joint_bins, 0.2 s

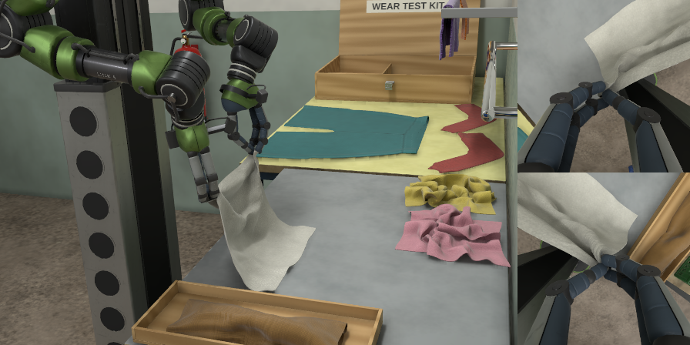R joints 2 -48 129 31 -97 49, 159 -166 970, 18 0 -98, 57 -81 10, 0, tips 0 -4 141, 12 5 144, -12 6 145. L joints -47 -39 130 32 -78 94, 170 68 988, 18 1 -98, -58 -81 -11, 0, tips 0 6 145, 12 -6 147, -12 3 145. Torso joints 824. Base. Camera 628 -1185 1405, -32 89 -34, 95 32 -5

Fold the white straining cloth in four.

110 126 121 122 131 122 0 128 128 128 128 127 128 128 128 128 114 129 121 129 124 119 0 128 128 128 128 128 128 128 128 128 128 128 128 128
